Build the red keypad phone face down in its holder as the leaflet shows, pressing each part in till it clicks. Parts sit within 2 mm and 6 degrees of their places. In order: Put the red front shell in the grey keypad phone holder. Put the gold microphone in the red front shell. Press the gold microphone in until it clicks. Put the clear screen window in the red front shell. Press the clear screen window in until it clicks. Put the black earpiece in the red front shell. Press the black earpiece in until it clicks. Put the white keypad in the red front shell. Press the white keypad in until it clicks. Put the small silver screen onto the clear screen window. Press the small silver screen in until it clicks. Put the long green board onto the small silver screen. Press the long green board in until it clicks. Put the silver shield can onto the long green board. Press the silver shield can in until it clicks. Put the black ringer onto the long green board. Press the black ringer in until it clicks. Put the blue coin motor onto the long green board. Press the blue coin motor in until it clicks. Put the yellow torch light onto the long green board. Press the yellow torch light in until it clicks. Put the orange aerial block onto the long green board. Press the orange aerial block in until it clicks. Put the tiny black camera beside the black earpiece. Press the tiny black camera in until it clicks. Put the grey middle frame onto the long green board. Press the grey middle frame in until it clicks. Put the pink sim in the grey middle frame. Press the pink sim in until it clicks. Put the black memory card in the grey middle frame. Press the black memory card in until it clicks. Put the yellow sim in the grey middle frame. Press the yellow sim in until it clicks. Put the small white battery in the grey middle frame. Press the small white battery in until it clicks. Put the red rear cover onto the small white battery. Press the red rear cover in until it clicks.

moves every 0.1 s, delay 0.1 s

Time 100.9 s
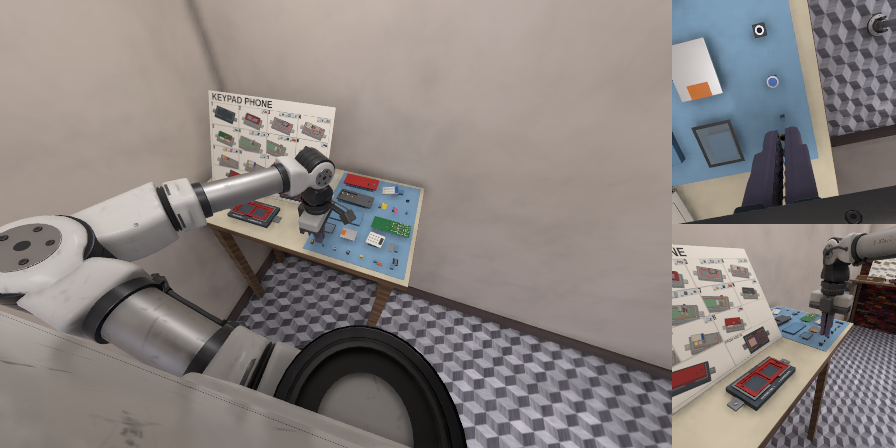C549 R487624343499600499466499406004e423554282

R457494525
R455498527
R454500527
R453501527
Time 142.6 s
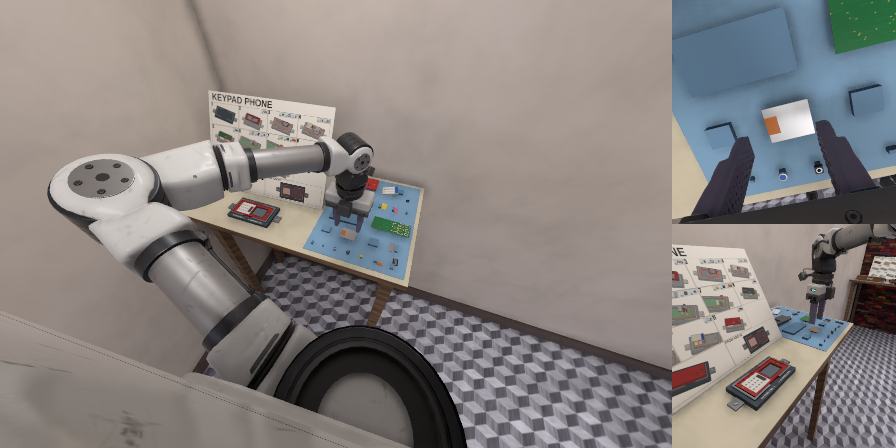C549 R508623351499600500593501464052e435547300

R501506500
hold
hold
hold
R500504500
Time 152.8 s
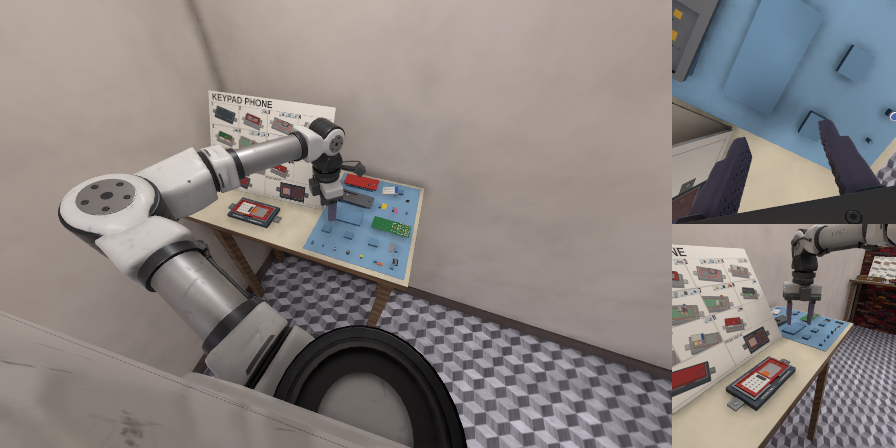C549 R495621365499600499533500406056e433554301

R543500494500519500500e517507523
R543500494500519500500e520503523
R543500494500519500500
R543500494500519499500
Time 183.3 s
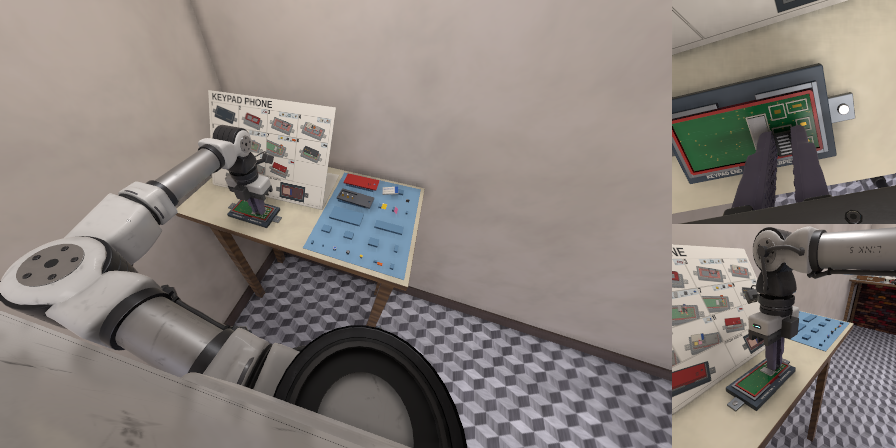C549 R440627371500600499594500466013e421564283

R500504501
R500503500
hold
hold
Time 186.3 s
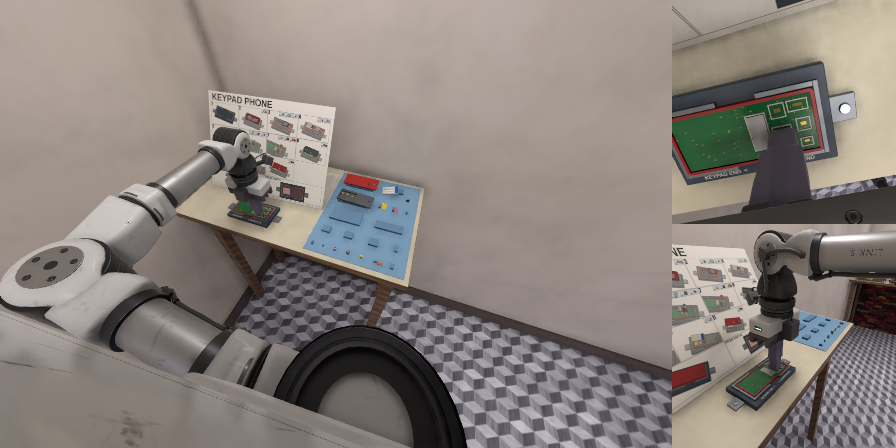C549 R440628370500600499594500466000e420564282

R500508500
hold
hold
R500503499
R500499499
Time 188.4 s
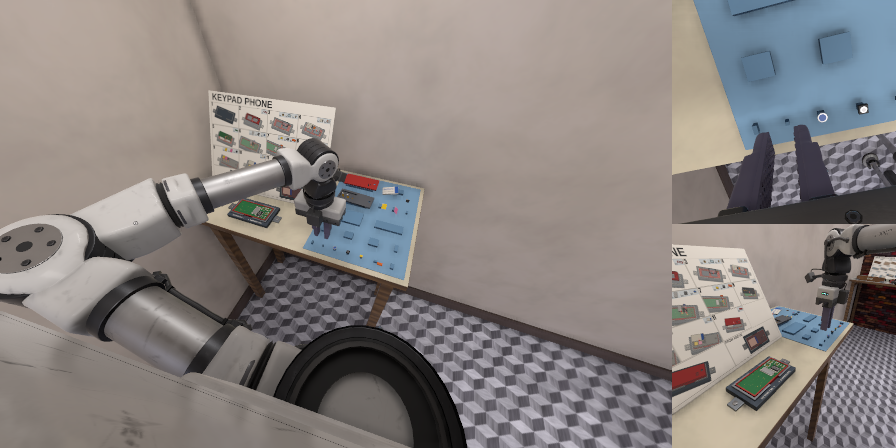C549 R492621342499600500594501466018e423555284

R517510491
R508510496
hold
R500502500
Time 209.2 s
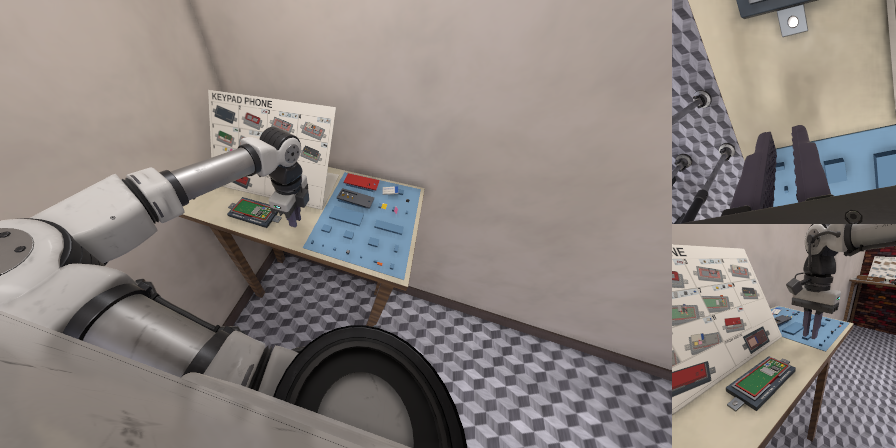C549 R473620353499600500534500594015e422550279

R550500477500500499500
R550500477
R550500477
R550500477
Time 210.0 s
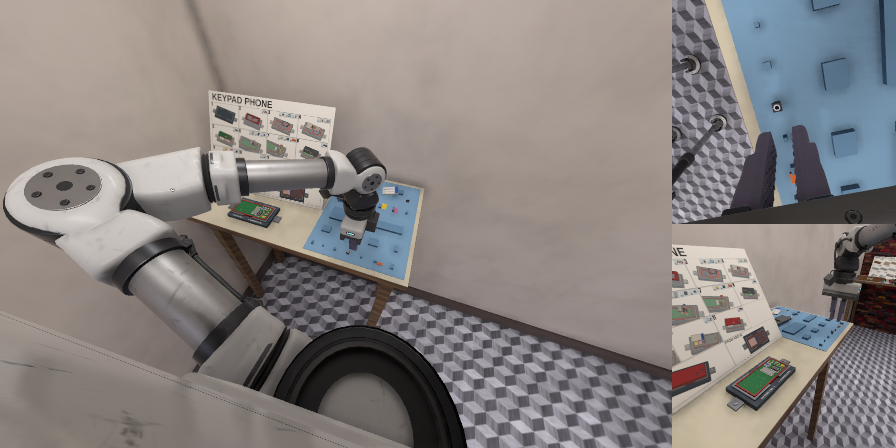C549 R514620334499600500533500594015e433545297

R533508485e519510528
R523512489
R512514494
R505511498
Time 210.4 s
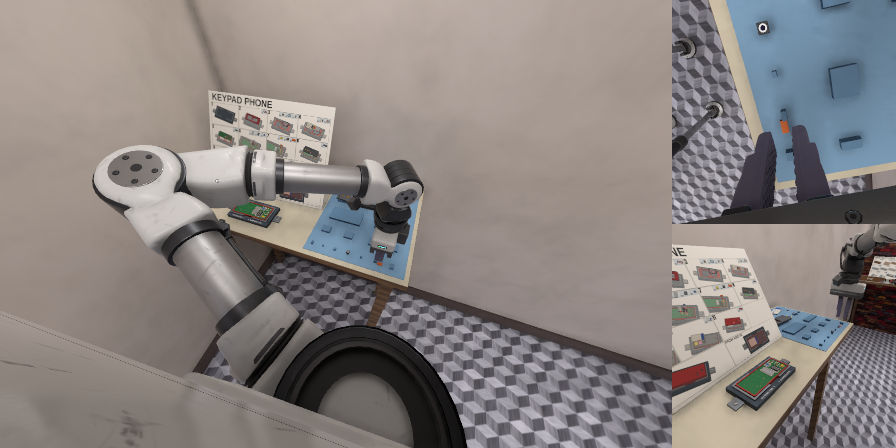C549 R527623328499600500533500594015e441549308

R501506500
R500502500
hold
hold
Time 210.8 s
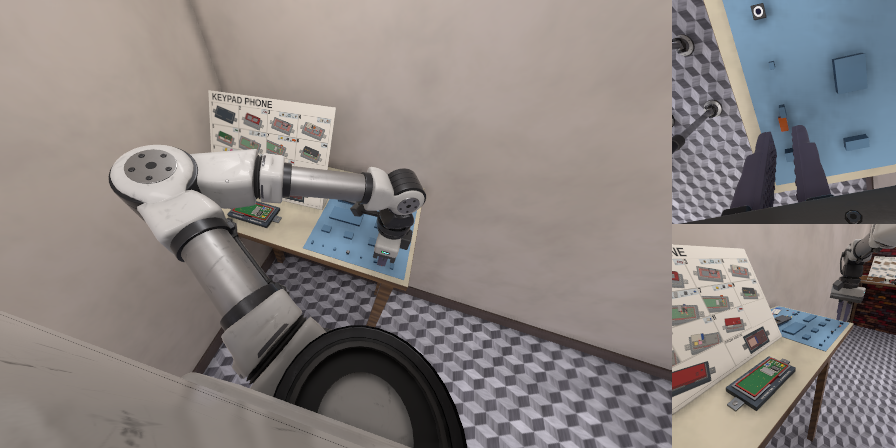C549 R529626327500600500533500594015e442550310

R500504500500501500500
R500508500500502500500
R500512500
R500513500500501500500
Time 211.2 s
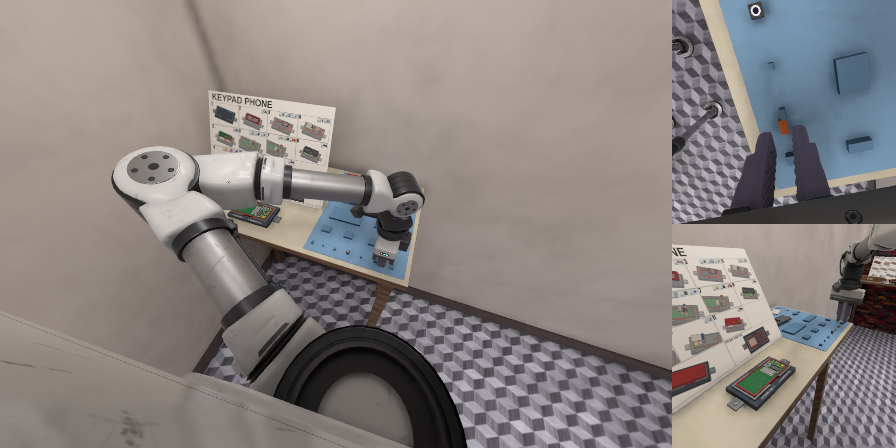C549 R529628327500600500534500594015e442551310

R500511500
R500507501
R500503501
R500501500
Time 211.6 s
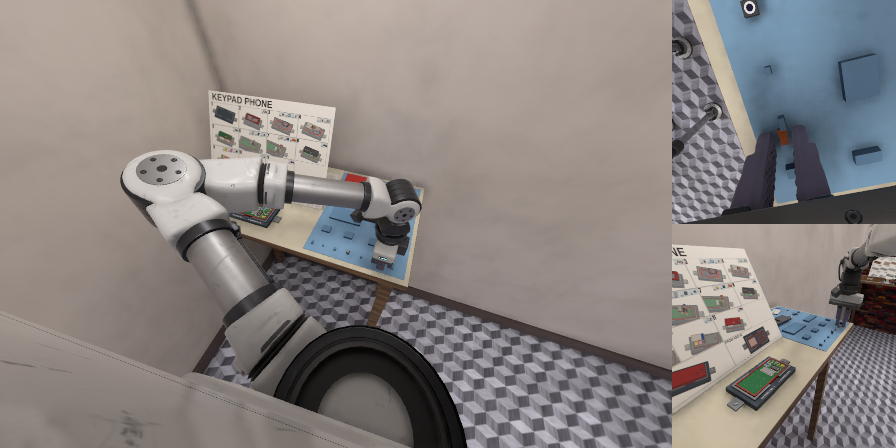C549 R529632327500600500535500594015e442553312

hold
R500500500500500500492
hold
hold
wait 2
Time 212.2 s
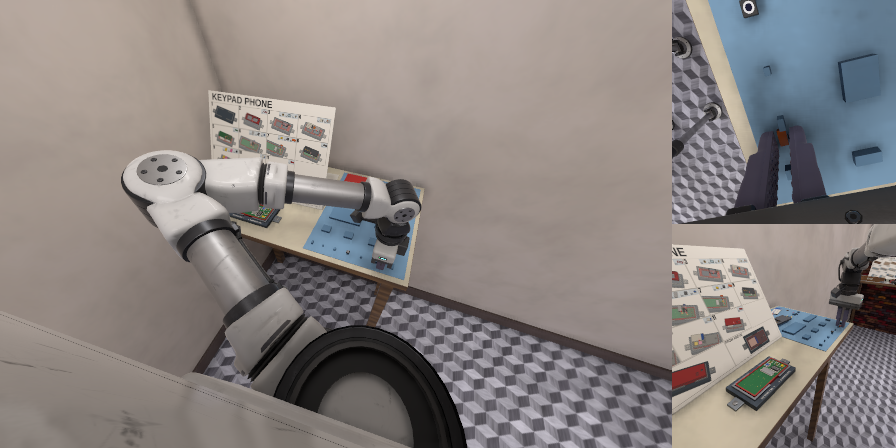C549 R529632327500600500535500594007e442553312

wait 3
R500495500
R499489500
R495480503
R488475507
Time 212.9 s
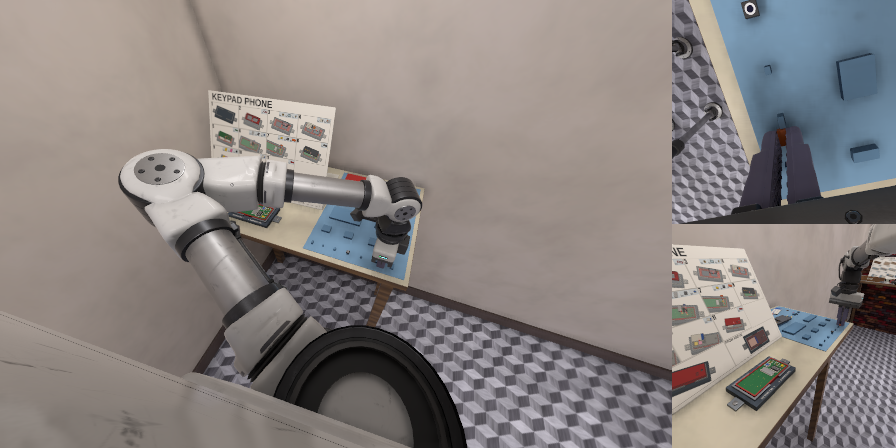C549 R529630327500600500535500594006e442552311

R475477514
R463483520
R455491525e474506469
R452497527e477509471
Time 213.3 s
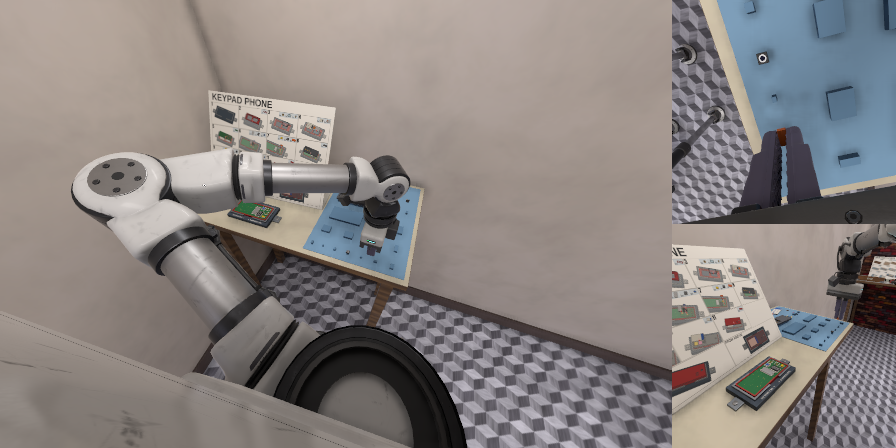C549 R520622332500600500535500594006e436549302

R451500528501500501500e480509473
R451500528
R451500528
R451500528
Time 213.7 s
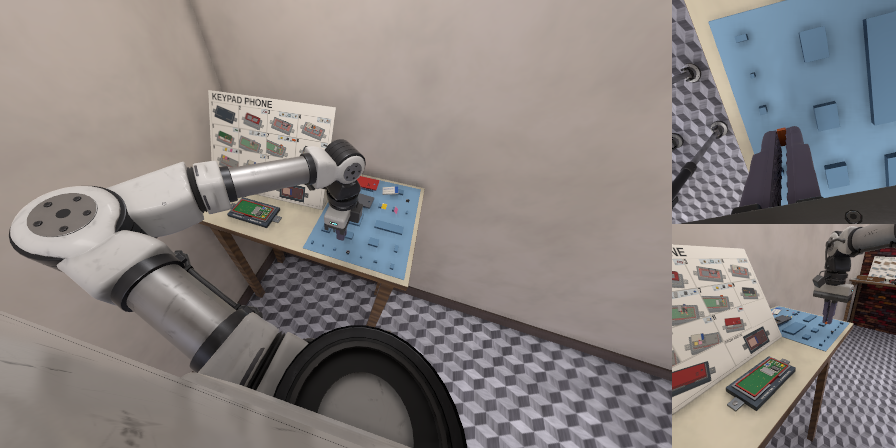C549 R500621343500600500535500594006e427552291

R451500528
R452500528
R452501528
R452500528
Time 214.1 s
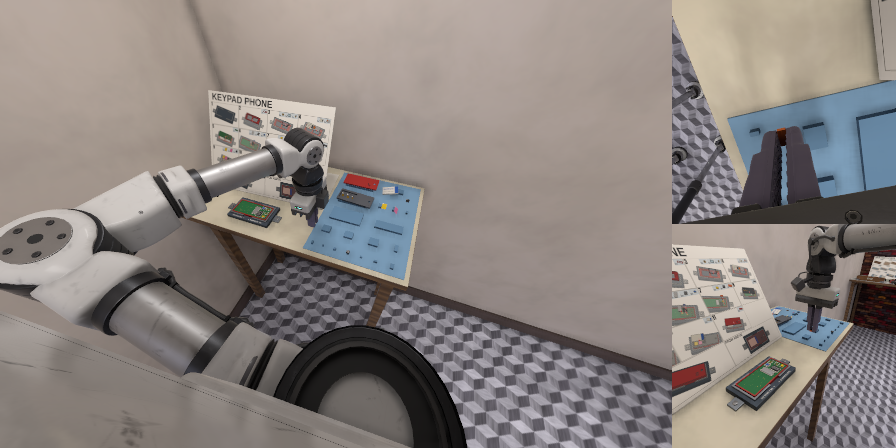C549 R481621355500600500535500594006e423555285

R451500528
R451500527
R454501526
R459502524500499501500e501509507
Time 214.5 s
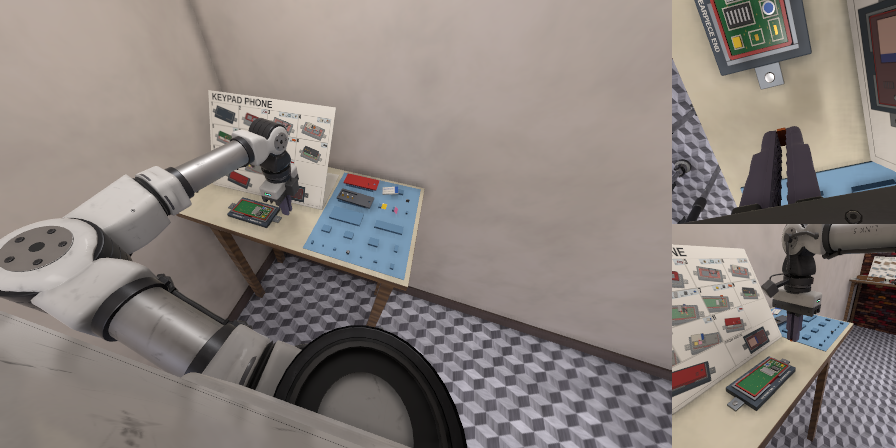C549 R461621366500600500535500594006e423557284

R468507519
R478513513
R489514507
R496511503
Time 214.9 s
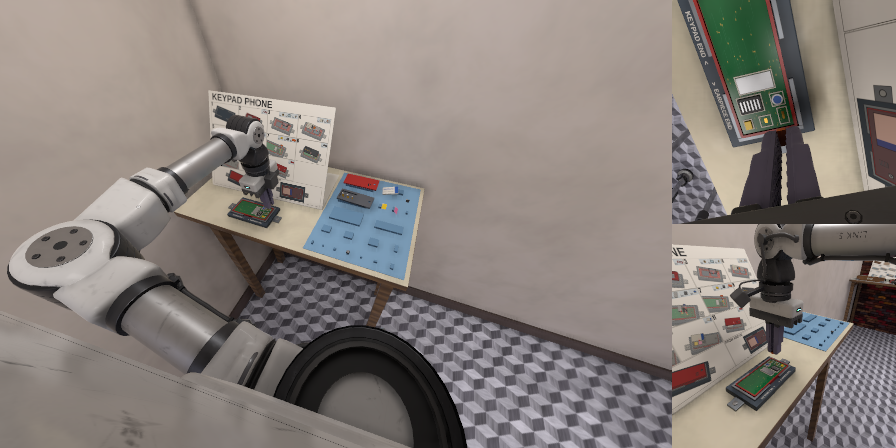C549 R447624374500600499534501594006e423561287

R500506501
hold
hold
hold
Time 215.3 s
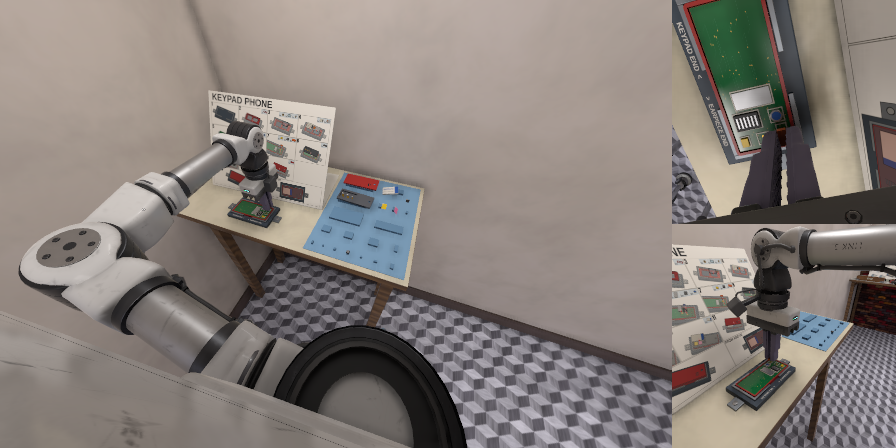C549 R446627374500600500534500594006e423563288

R500502500
R500504500
R500505500
R500504500
hold
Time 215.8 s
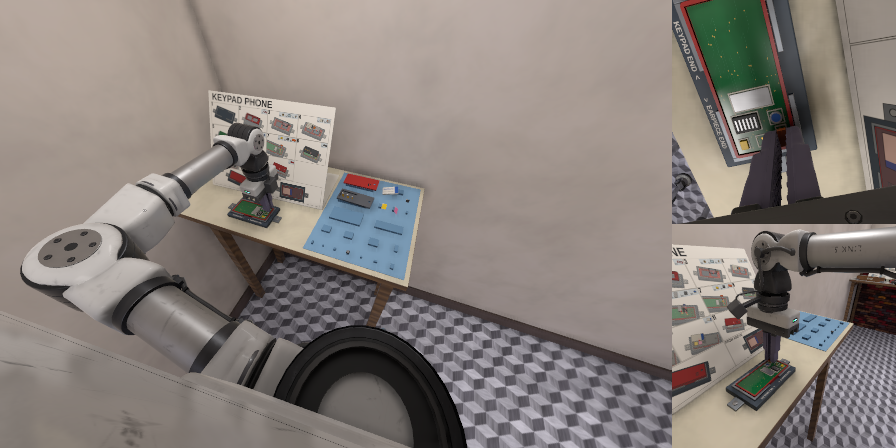C549 R446628374499600500534500594006e423563288

hold
hold
R500500500500501499506
hold
R500500500500500500500
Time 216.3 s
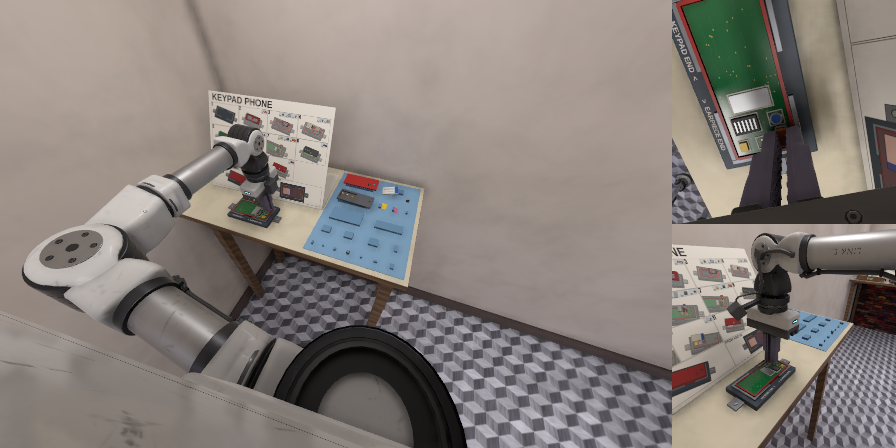C549 R446629374500600500535500594006e423564288

hold
hold
hold
R500498500
R500494500
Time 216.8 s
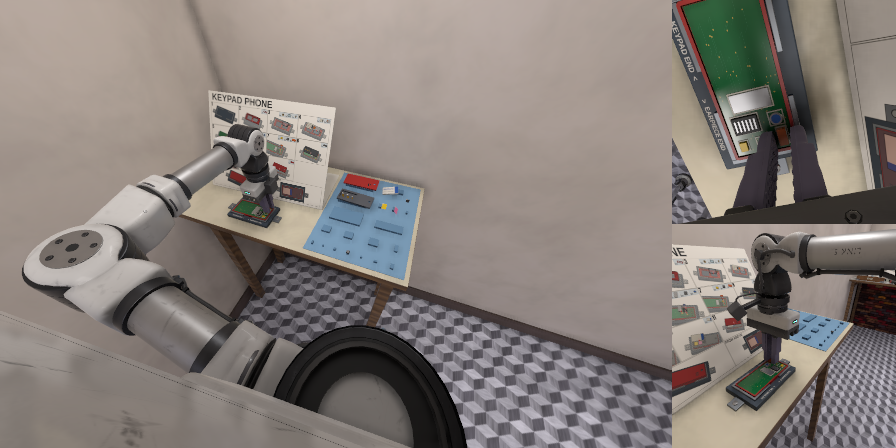C549 R446629374500600500535500594012e423564288

R499493500
hold
hold
hold
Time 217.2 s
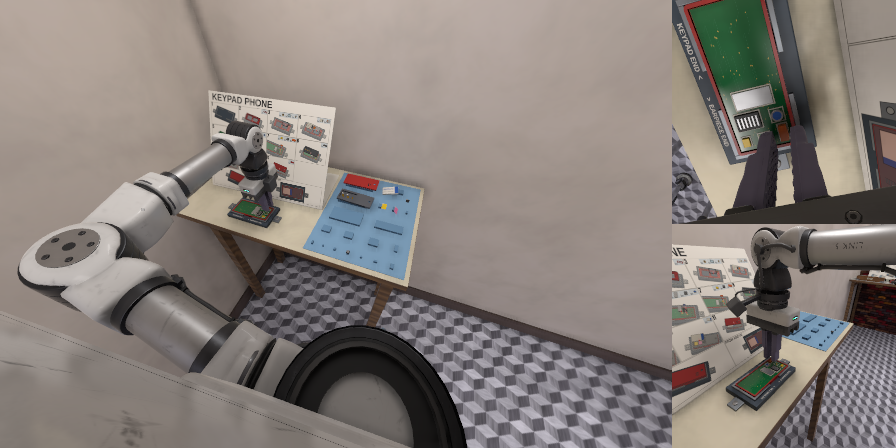C549 R446627374500600500535500594012e423563287

R500500500500500500488
hold
hold
hold
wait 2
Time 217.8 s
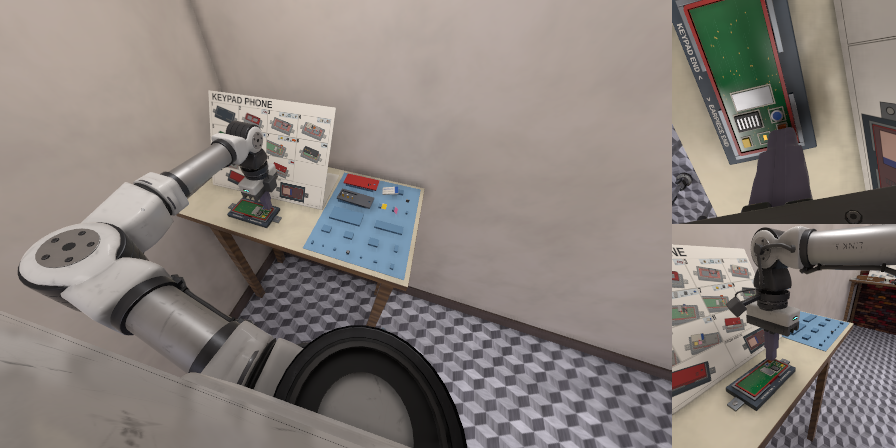C549 R446627374500600500535500594000e423563287

R500501500
R500503500
R500505500
R500505500
R500504500
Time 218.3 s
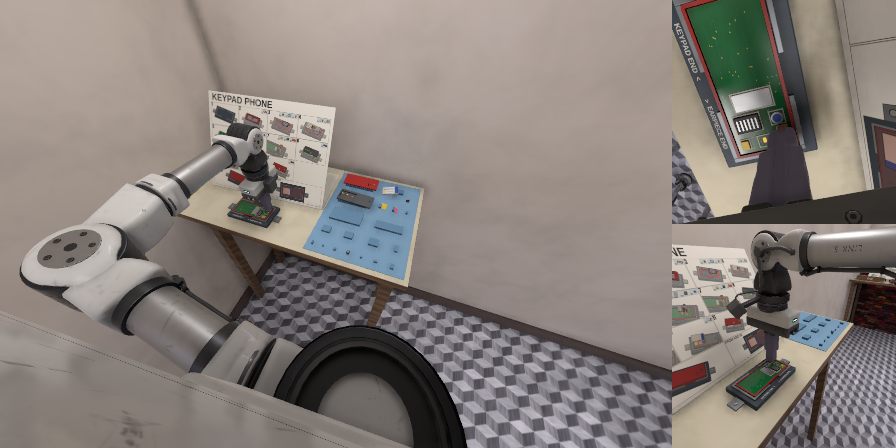C549 R446628374500600500535500594000e423563287

R500502500
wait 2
R500504500
R500505500
R500507500
R500508500
hold
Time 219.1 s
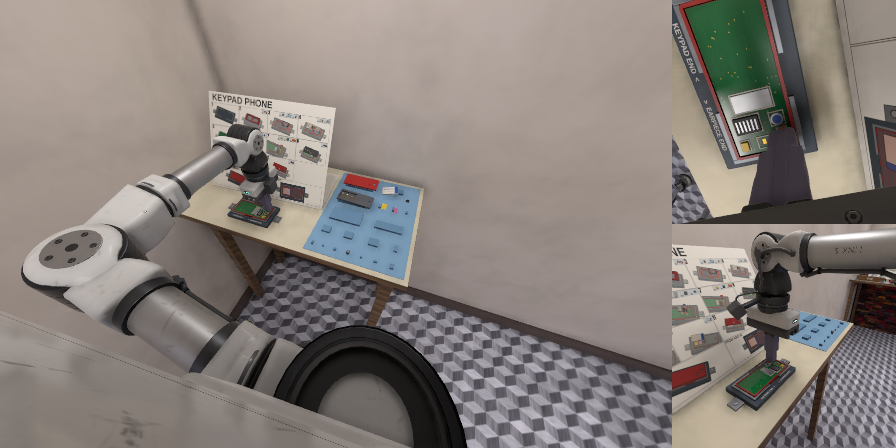C549 R446628375500600500535500594000e423564288

hold
R500503500
R500498500
R500494500
R501488499
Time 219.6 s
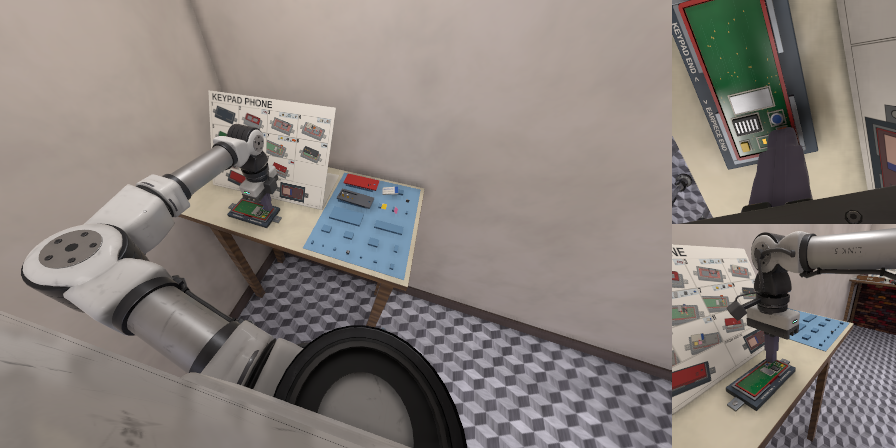C549 R446628375500600500535500594000e423563288

R505483496
R512482493
R524486485
R535493478500499500517
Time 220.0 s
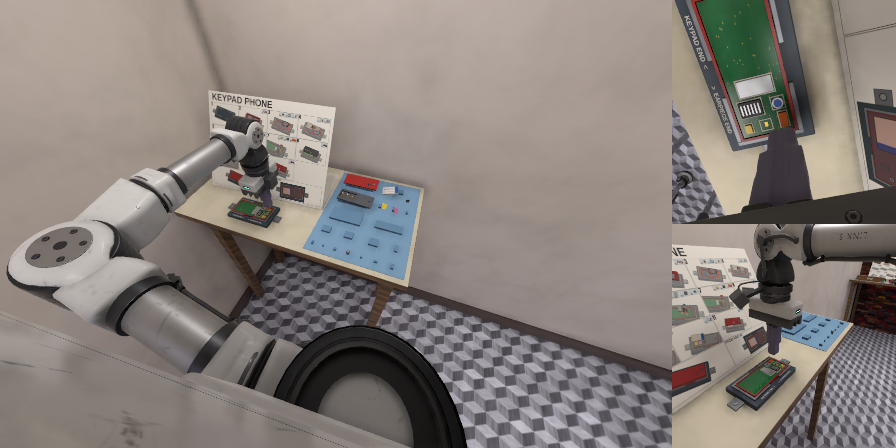C549 R448622373500600500535500594000e423560286

R543498473
R545499471
R547500470
R547500471e501496500
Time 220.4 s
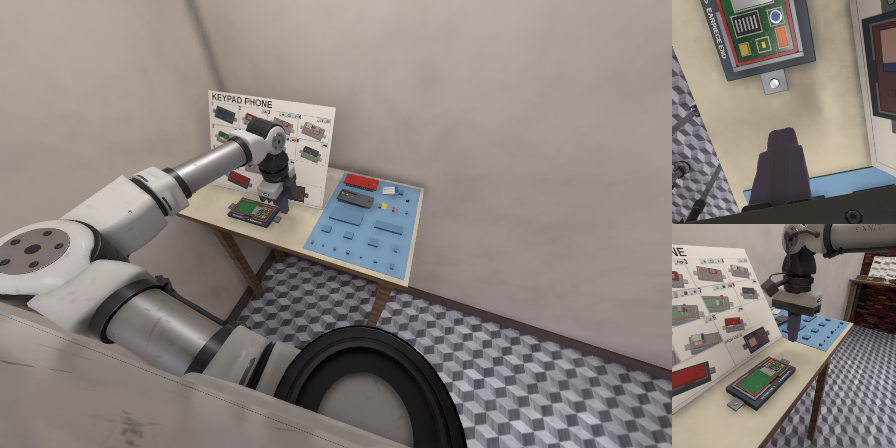C549 R464620363499600500534500594003e422556283

R547500471e502497503
R547500471
R547501470
R546501471
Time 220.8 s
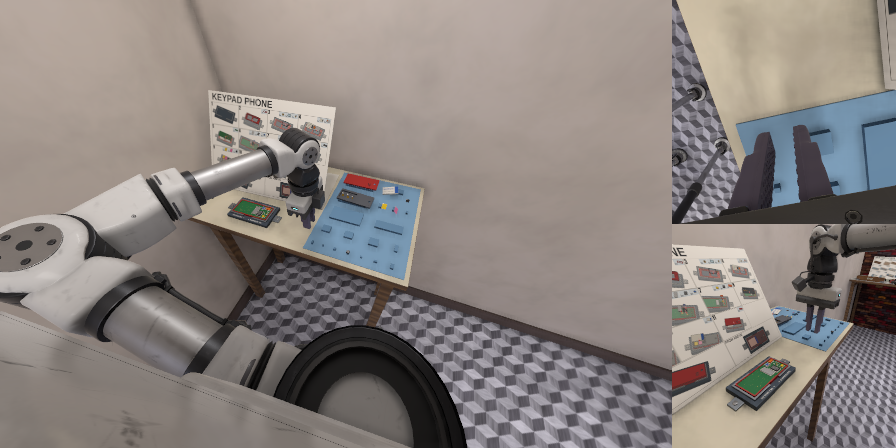C549 R483620351499600500534500594017e423554284

R544501472
R541501474
R534504478
R526507484
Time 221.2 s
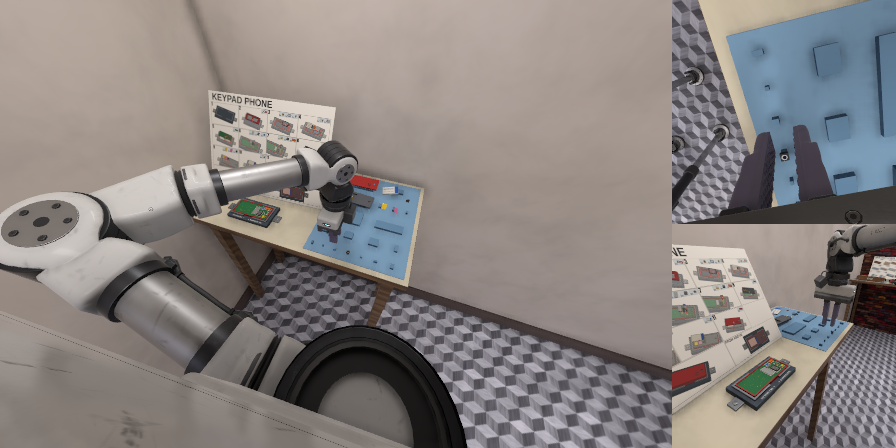C549 R501621340499600501534500594017e427551289

R515509491
R506509496
R501506500500500499500
hold
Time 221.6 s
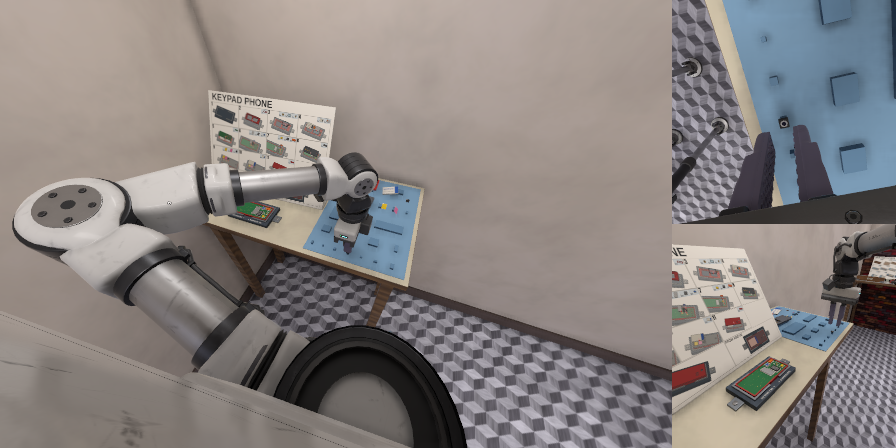C549 R508624335499600500534500594017e429550294

R500500500
hold
hold
R500504500
R500508500
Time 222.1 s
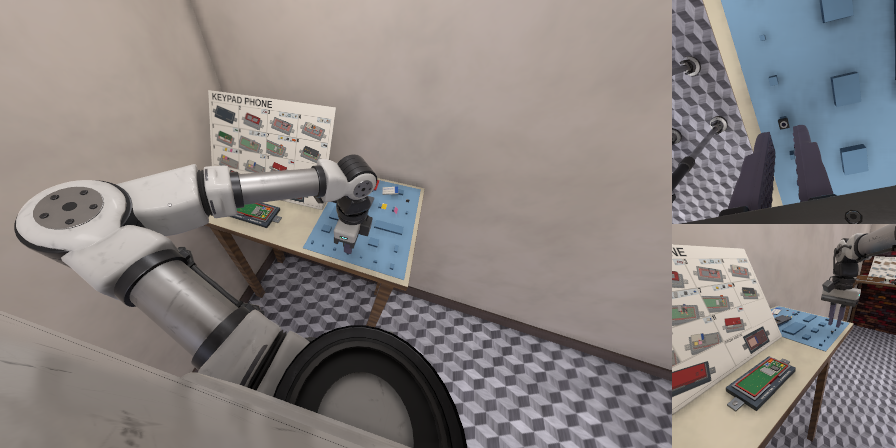C549 R508624335500600500534500594017e429551294

R500512500e499509503
R500513500
R500511500
R500507500
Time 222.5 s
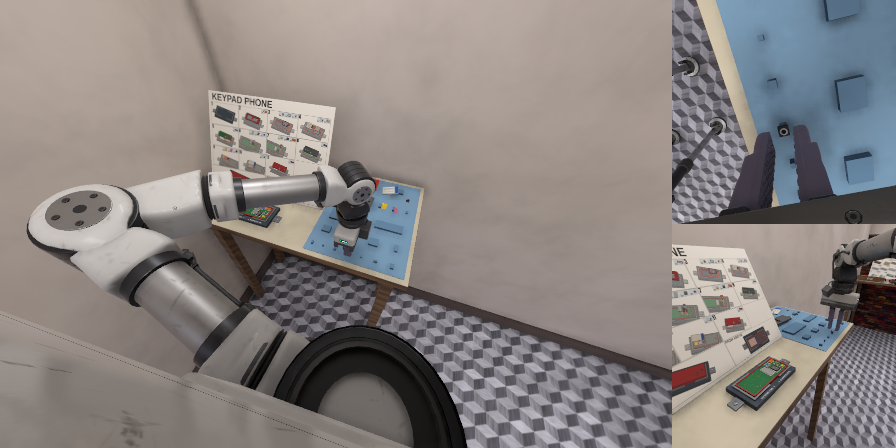C549 R508628335500600500534500594017e429554295

hold
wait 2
R500500500500500500491
hold
hold
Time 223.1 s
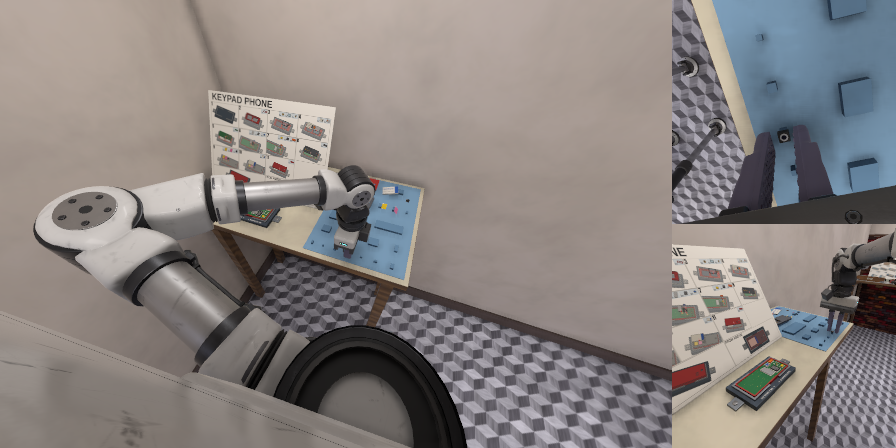C549 R508630335500600500534500594017e429554295

hold
hold
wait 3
R500495500
R499489501
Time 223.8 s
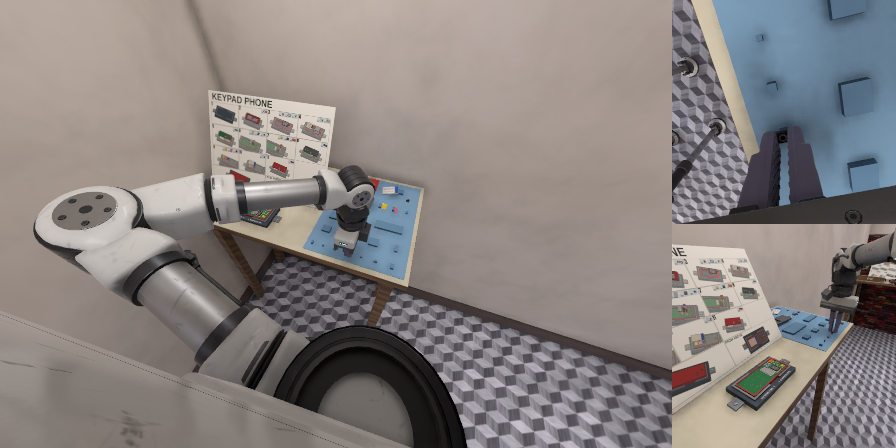C549 R508630335500600500534500594008e429554295

R495481503
R488478507
R475481514
R463488520
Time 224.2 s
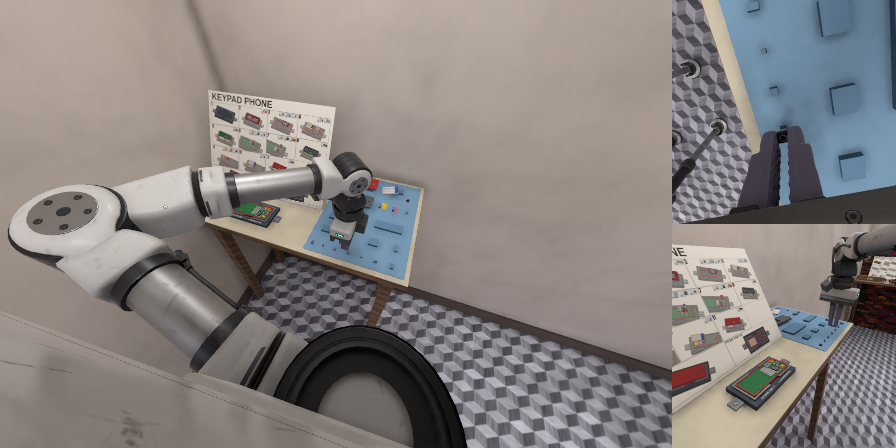C549 R505623337500600500534500594008e428552292

R455494525
R452498526
R451500527
R451500527e493510489
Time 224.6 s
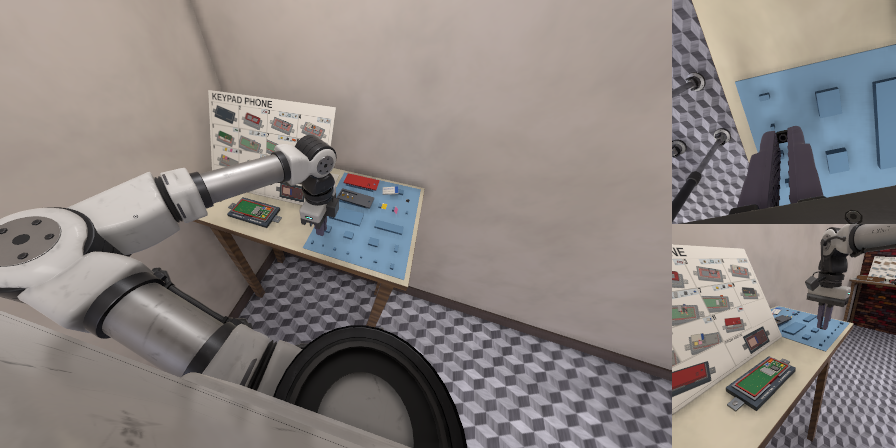C549 R487620347500600500534500594008e424552284

R451500527
R451501527
R451500527500500501500
R452500527
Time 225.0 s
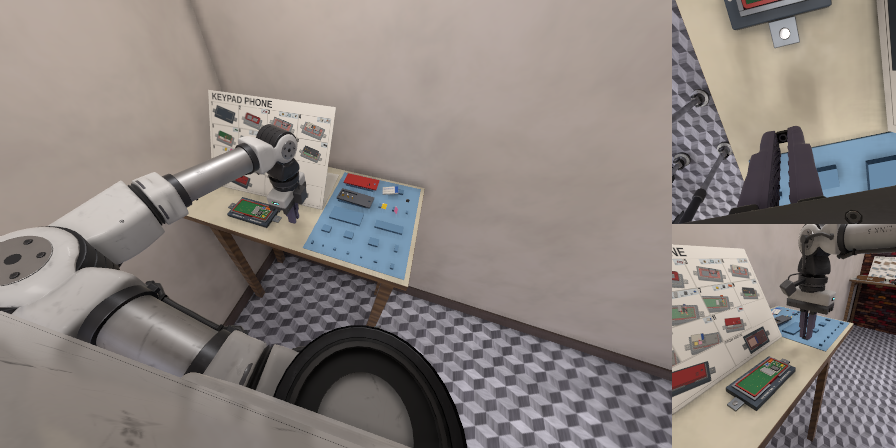C549 R467620358501600500534500594008e421556280

R455501526
R459503523
R469509518
R479514513
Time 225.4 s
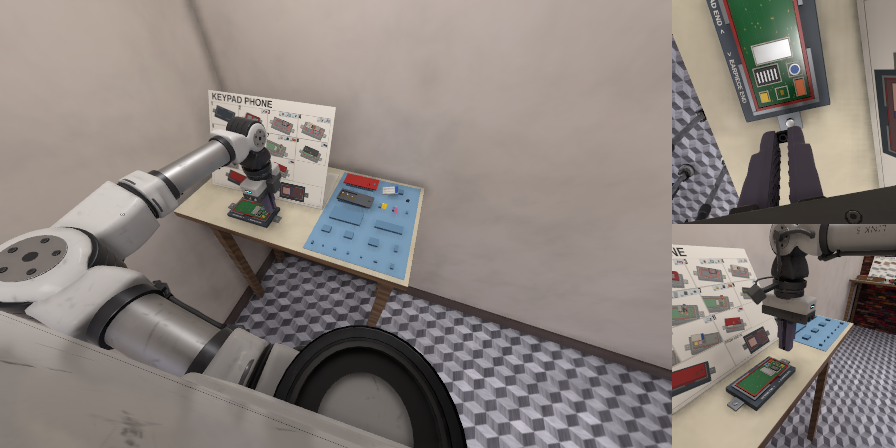C549 R449621368500600499534501594008e421558282

R489514507
R496511502
R500506500
hold
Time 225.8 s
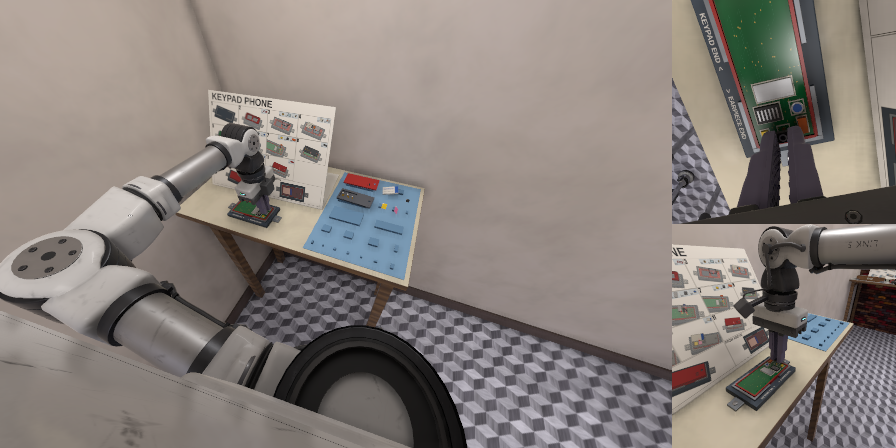C549 R445626370500600499534500594008e421561283

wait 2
R500501500
R500503501
R500504501
R500503500
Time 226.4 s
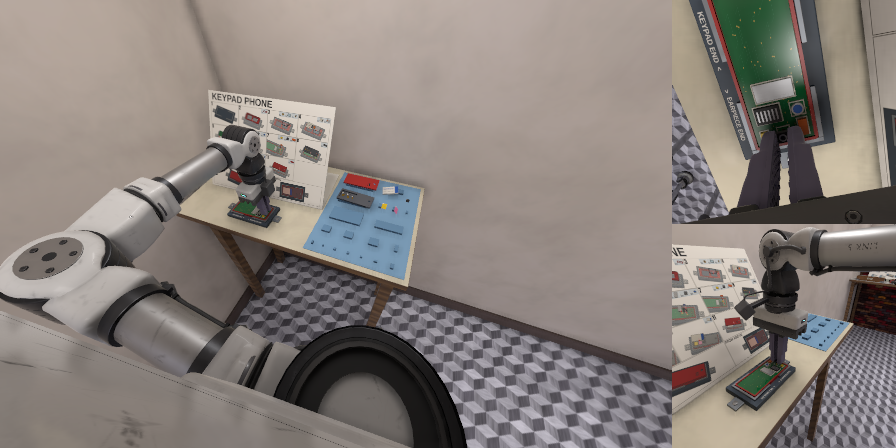C549 R445627370500600500534500594008e421562284

hold
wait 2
R500500500500500500504
hold
hold
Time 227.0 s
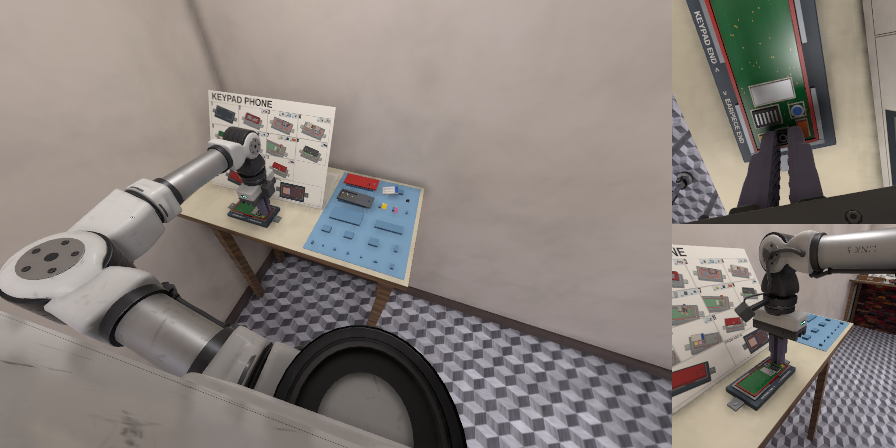C549 R445628370500600500534500594008e421562284

hold
R500499500
R500496500
R500495500
